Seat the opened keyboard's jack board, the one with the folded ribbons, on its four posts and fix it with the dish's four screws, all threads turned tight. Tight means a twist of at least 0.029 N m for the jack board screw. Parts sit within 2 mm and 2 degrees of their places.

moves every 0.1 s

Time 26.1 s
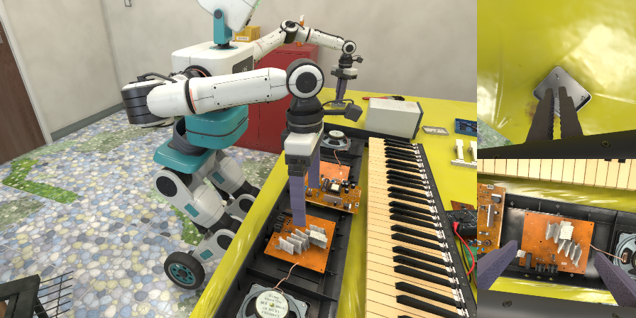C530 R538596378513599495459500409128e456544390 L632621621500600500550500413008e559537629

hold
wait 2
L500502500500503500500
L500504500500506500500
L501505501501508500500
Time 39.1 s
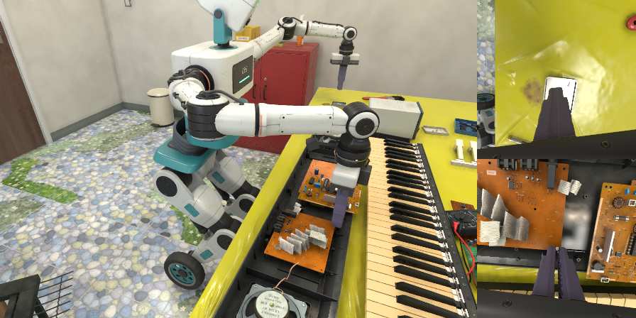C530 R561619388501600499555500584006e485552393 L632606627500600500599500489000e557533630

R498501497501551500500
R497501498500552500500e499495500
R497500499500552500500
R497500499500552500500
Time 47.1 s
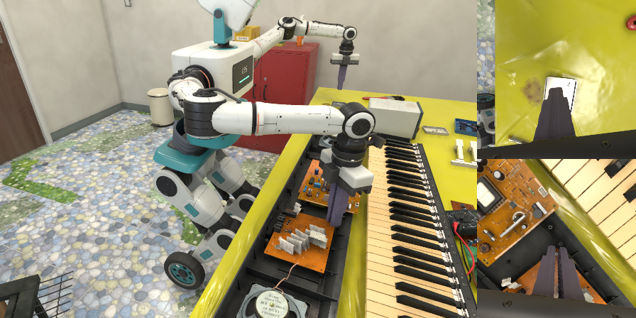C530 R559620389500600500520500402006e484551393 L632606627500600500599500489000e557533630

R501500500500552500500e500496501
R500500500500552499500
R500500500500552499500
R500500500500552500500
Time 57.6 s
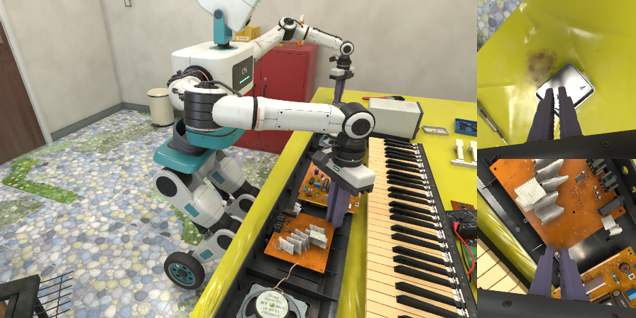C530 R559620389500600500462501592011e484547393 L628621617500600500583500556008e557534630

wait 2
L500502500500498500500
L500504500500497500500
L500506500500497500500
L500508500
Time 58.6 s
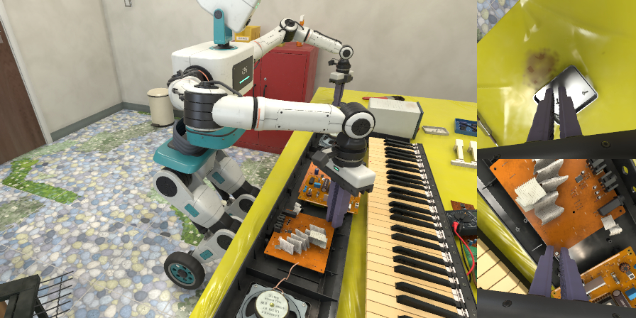C530 R559620389500600500462501592011e484547393 L628626617499600500581500559008e558535629

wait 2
L500500500500500500503
L500500500500500500503
L500500500500500500503
L500500500500500500503
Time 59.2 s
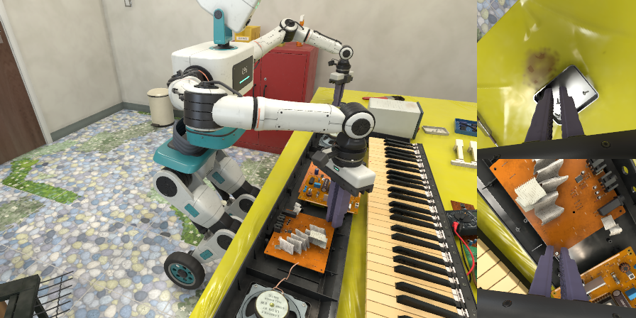C530 R559620389500600500462501592011e484547393 L628626617500600500581500559011e558535629

L500500500500500500495
hold
hold
hold
hold
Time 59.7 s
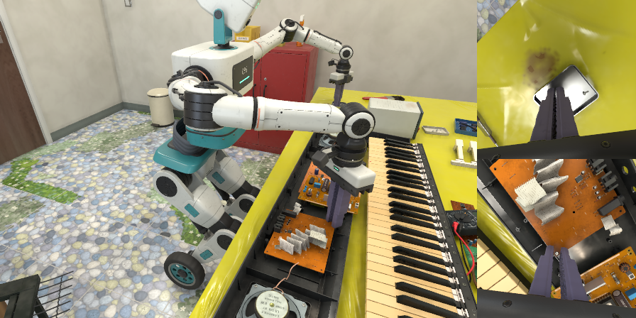C530 R559620389500600500462501592011e484547393 L628626617500600500581500559003e558535629

hold
hold
hold
hold
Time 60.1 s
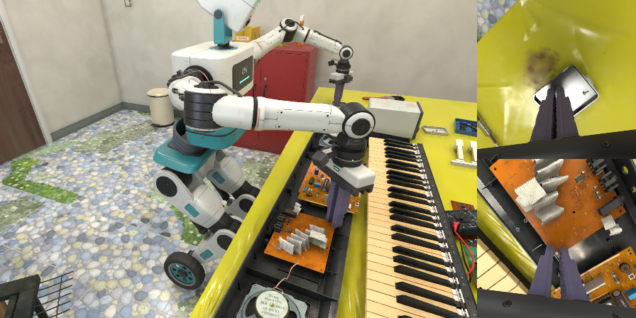C530 R559620389500600500462501592011e484547393 L628626617500600500581500559003e558535629

hold
hold
hold
hold
R500497500 L500498500
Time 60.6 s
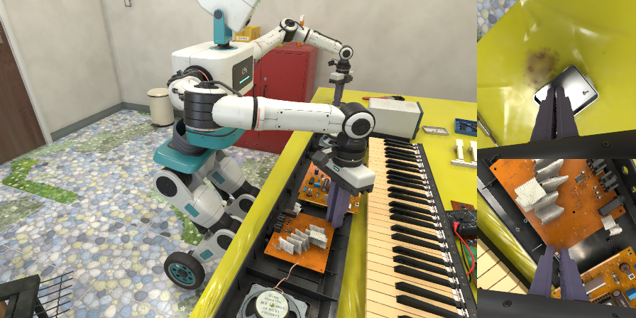C530 R559620389500600500462501592011e484547393 L628626617500600500581500559003e558535629

R500492500 L500495500
R500482500 L500491500
R500473502501498500500 L500486499
R503470509502490500500 L498479496
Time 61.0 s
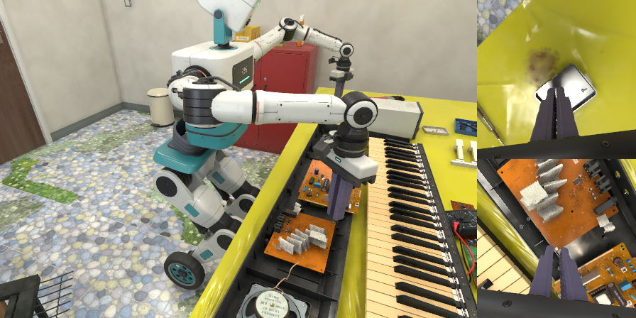C530 R559614389500600500461500592011e484545393 L628623617500600500581500559003e557534629

R505473518503479499500 L497473492
R508481529504467498500 L496469488
R511489537505458497500 L494468483499501500500
R513493541506453496500 L492475476497503500500
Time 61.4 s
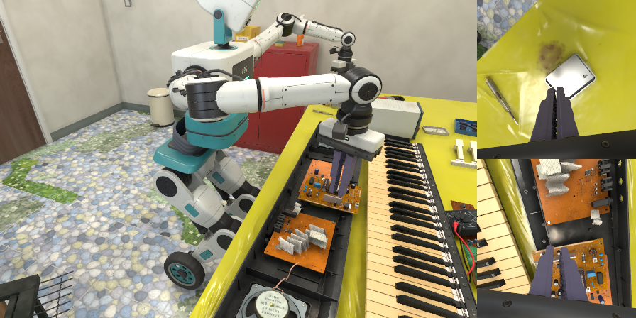C530 R563603401502600507423497564011e486543395 L626609611500600500581500559003e554528629

R512494541506452495500 L489483469495505501500
R512493541506453494500 L487490463493507501500
R512493541506453492500 L486495458492508500500e498502504
R512493542506453491500 L486497456491509500500
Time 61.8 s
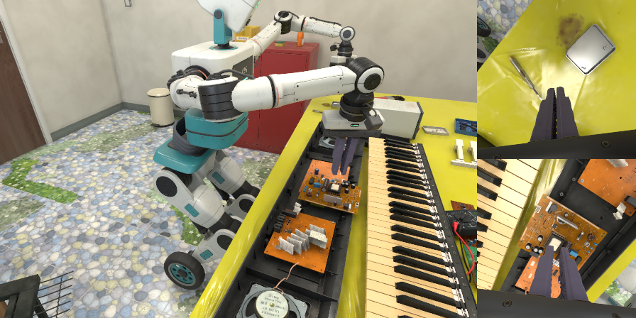C530 R567601417502599516400501505011e493544397 L622603598500600492586505552003e552527630

R512493542506453490500 L485497456491509500500
R513494541506454488500e514501507 L485497456491508500500
R513493541506454486500 L485497456491508500500
R512493541505454485500 L485497456491509499500
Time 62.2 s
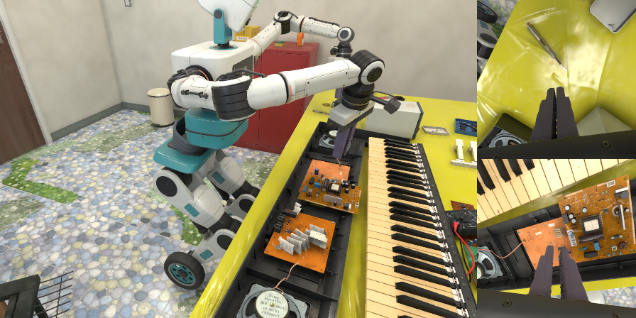C530 R573598436503596526423519439011e499545400 L615602578498598480592510539003e553527630

R512494541505455485500 L486497456490509499500
R512493541505455483500 L485497456490508499500
R513493541505455482500 L485498456491508498500
R513493541505456481500 L486497456491508497500
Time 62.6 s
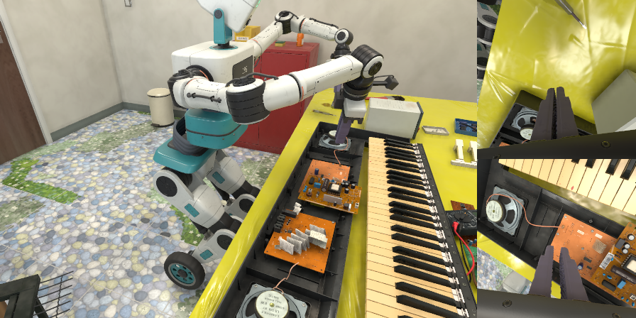C530 R578594456504593537496537407011e507548405 L608601556497594466597512523003e554526628

R512493541505457480500 L486497456490508498500
R512493541505457479500 L485497456490508498500
R513493541505457477500 L485497456491508497500
R513493541505458476500 L486497456491508496500
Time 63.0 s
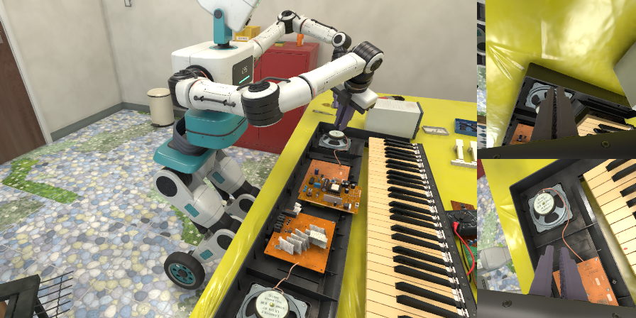C530 R583592472505589546557536426011e515552411 L602600539495589455599511511003e557526624

R512493541504459476500 L486497456490508496500
R511494539504463476500 L486497456490507497500e510505491
R510497535504468478500 L485497457491507496500
R507503526503479485500e507505509 L486497459491507496500
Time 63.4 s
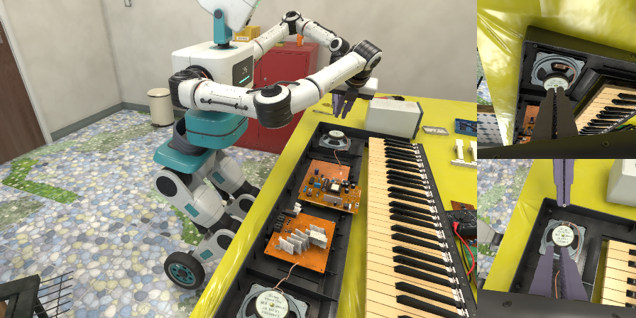C530 R588589490506583555596510475011e522556419 L596598519494583444600506499003e562526618

R504508517501490493500e504505506 L488497463491506496500
R502509510500496497500e502505503 L492498473493504497500
R501507505 L495498483496502498500
R500503502 L498498492498501499500
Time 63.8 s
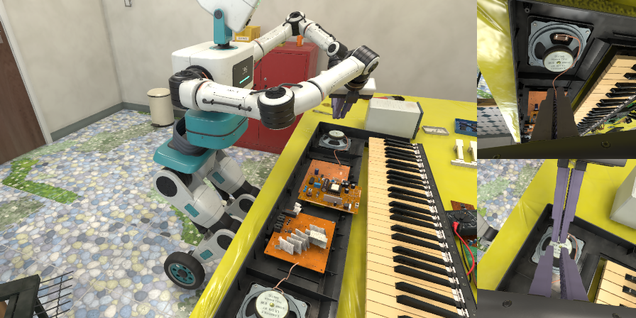C530 R590592497506582557599500490011e524557421 L591597504494576436600500490003e565526614

L499500498
hold
hold
R500501501
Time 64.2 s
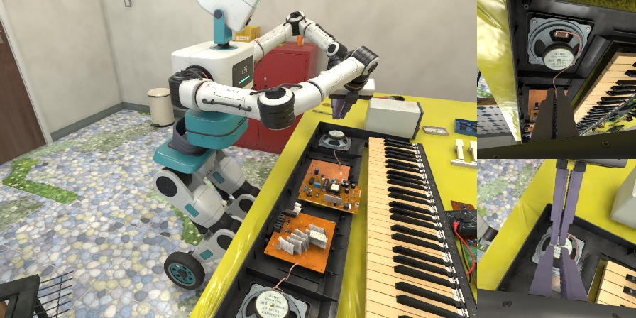C530 R590592497506582557599500490011e524557421 L591597504494576435599499490003e565527614

R500503502
R501505504
R501506505
R501505504
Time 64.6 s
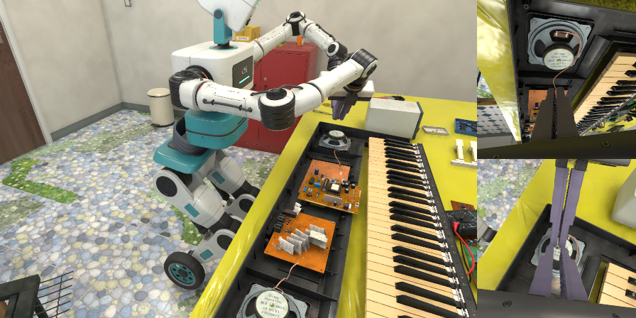C530 R590594499506582557599500490011e524558422 L591597504494576435599499490003e565527614

R500504502
R500503501
hold
hold
R500500500
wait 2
R500500500500500500495
hold
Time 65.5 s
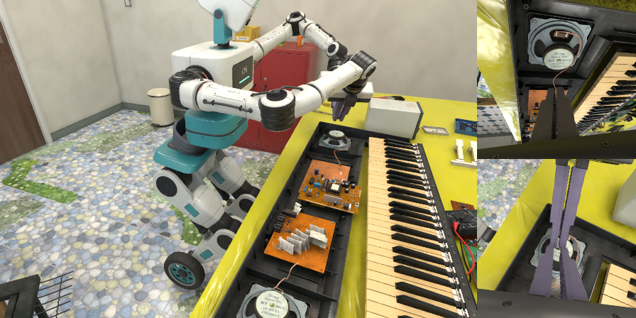C530 R590596500506582557599500490011e525559422 L591597504494576435599499490003e565527614

hold
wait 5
L500500500500500500506
hold
hold
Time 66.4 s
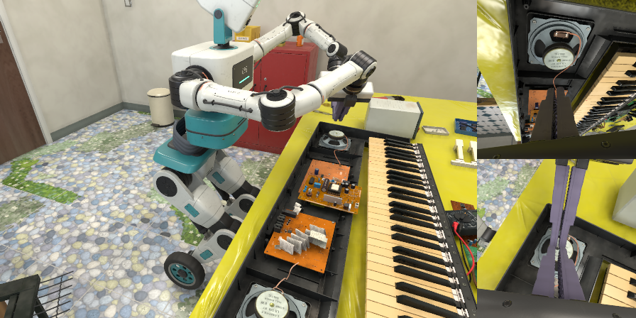C530 R590596500506582557599500490006e525559422 L591597504494576435599499490003e565527614

hold
hold
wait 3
R500498499
R499496497 L500500501
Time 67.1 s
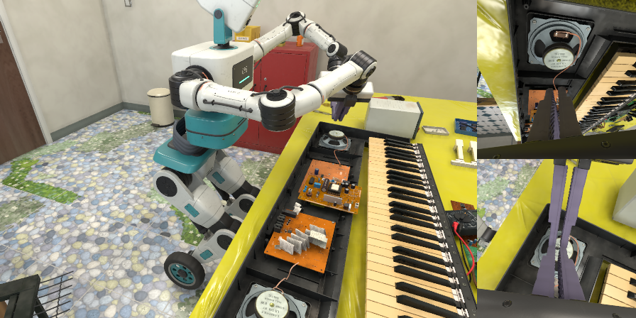C530 R590595500506582557599500490006e525559422 L591597504494576435599499490008e565527614

R496494490499499499500 L502500505501500500500
R492494481498498499500 L504501512502500500500
R484497468496495497500 L510501528505500500500
R476501456494492496500 L515501544507500499500
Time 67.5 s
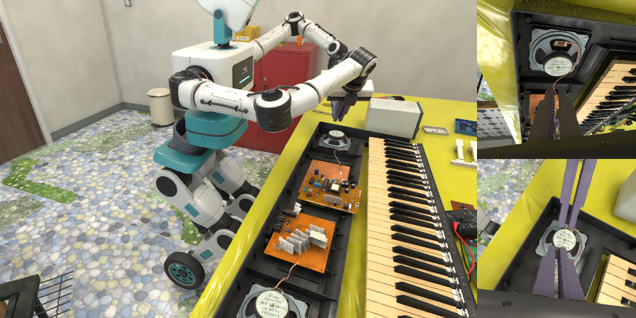C530 R586593491506584554600497494006e520558416 L593597510494579438599500490008e564527617

R472503449493491496500 L518500553509500499500
R470504446492490496500 L520501557510500499500
R469505445492489496500 L521502559510500499500
R469505445492489496500 L521502560511500499500
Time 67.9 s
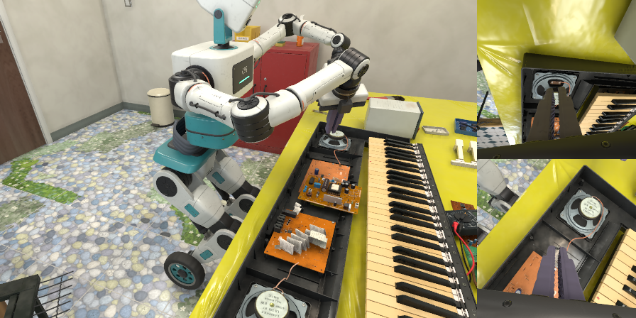C530 R574595467506589546599489509006e507558403 L601598535495586449599499490008e557529627

R470505445492489497500 L520502560511501499500e492507513
R470505445492489497500 L520502559511501499500
R469505446492489498500 L521502559511500499500
R469504445492489498500e464496486 L521501560511500499500
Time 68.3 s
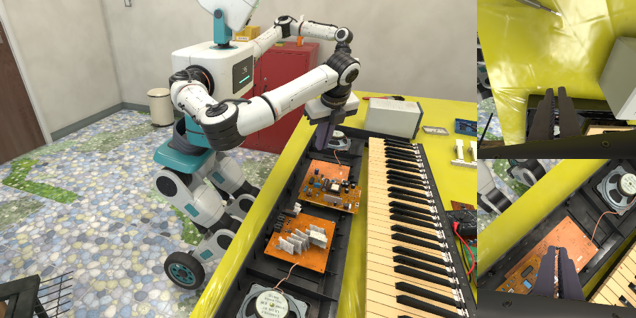C530 R560597443504593536596486526006e491559395 L610598561496593463599500489008e553532632

R470504445492489498500 L521501560511500499500
R470504446491489498500 L521501560511500499500
R470505446492489498500 L521502560511500499500
R470505446492489499500 L521502560511500499500
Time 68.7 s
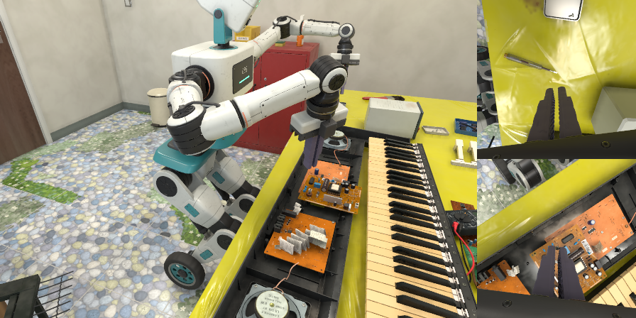C530 R547599419503597525589486543006e475558390 L619599587497597477599500489008e552533634

R470504445492489499500 L521501559511500498500
R470504445492489499500 L521501559511500498500
R470504446492489500500 L521502559511500499500
R471504446492489500500 L520504556511500499500
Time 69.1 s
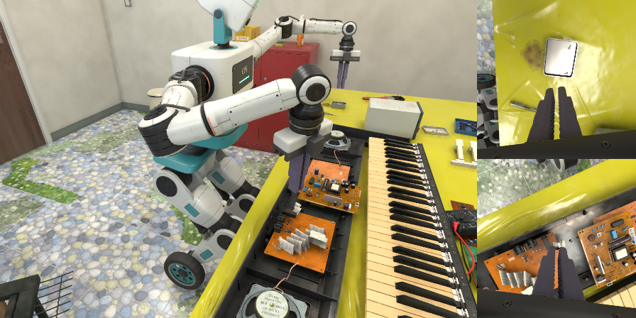C530 R535600398502599516581489557006e462558389 L626599610499599489599500489008e554532631

R470505446492488500500 L515509542508500499500
R470505447492488500500 L510513527506500499500
R474507452493490500500 L505514514
R479511460494492501500 L502511504
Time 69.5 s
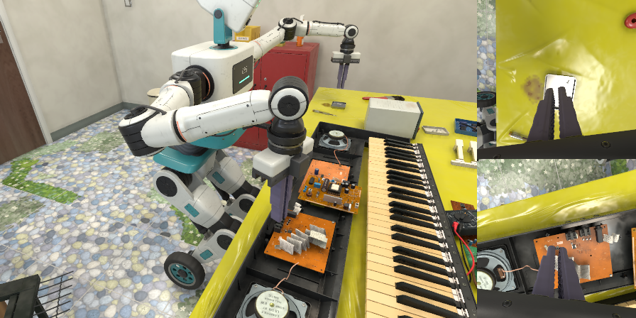C530 R521603372501600504569496572006e452559389 L632604626499600499599501489008e557534629

R487517476495495501500 L501506500
R495522490
R499519497
R500513500 L500500500
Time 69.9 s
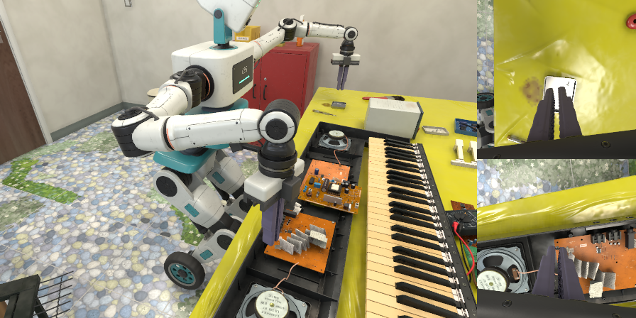C530 R518611365500600500566500576006e449560390 L632606626500600500599500489008e557535630

hold
R500502500
hold
R500500500
L500500500500500500492
R501500500
